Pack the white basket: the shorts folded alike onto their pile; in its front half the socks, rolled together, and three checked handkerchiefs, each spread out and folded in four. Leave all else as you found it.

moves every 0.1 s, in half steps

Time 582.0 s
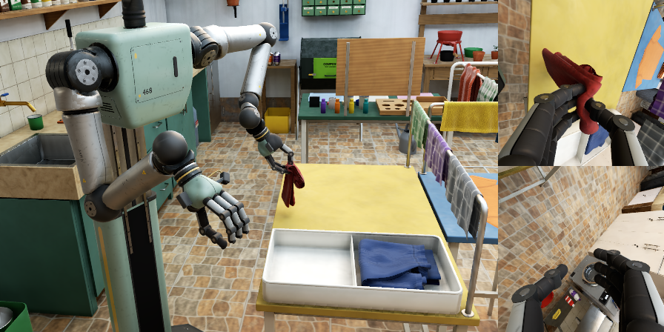C522 R485627477554574461560433456040t500470645i523528647m500528647r477528647e397636539 L529662658556583500583444501006t500512646i523496647m500489649r477497647e512550718

L511488494499496508500e515464483
L510490497500494510500e500498500
L512488496500494510500e490520510
L516488495500492510500
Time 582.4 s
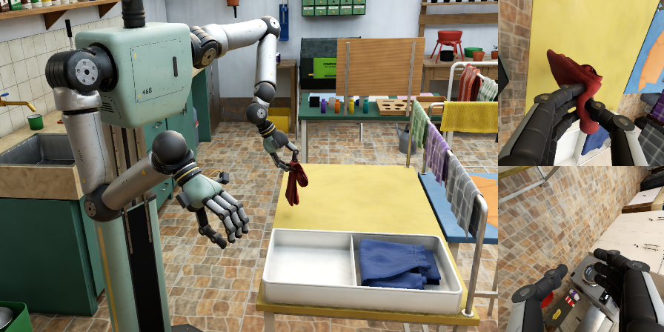C522 R485627477554574461560433456040t500470645i523528647m500528647r477528647e397636539 L533660656551586501586449504005t500512646i523496647m500489649r477497647e513547717

L521486488499490511500
L524484486500490513500
L526484482500488513500
L522486482502488512500e492606486
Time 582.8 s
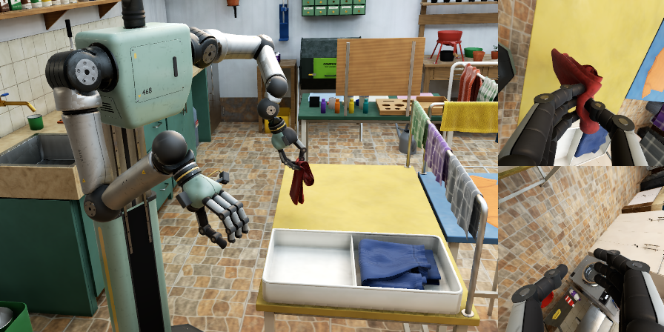C522 R485627477554574461560433456040t500470645i523528647m500528647r477528647e397636539 L538656653543590504590457512005t500512646i523496647m500489649r477497647e507567720

L519488482500492510500e513552474
L516490482501494507500e527514473
L513492484501494507500e533492474
L516492485501492507500e536482474
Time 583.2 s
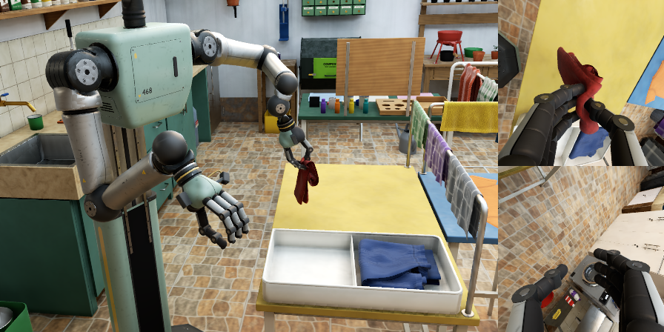C522 R485627477554575461560433456040t500470645i523528647m500528647r477528647e397636539 L543655649536593506592464517005t500512646i523496647m500489649r477497647e512571715

L516492485499492508500e531480475
L516490485499494508500e528480477
L513490487499496506500e522484482
hold
